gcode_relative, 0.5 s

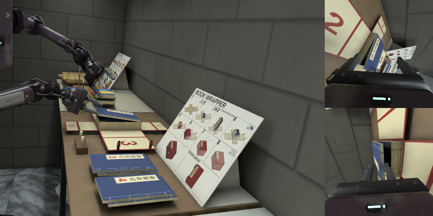R 482 138 103, 90 26 -36, -35 -10 -93, 32. L 498 280 179, 68 -46 -57, 48 -32 82, 110. Base. Camera 650 -1186 457, 9 97 -24, 99 -6 11

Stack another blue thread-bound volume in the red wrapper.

T1 G91 G1 X-14.0 Y-4.3 Z-16.6 A-2.1 B7.2 C-0.1 S32.1
T2 G91 G1 X-0.2 Y-0.3 Z0.2
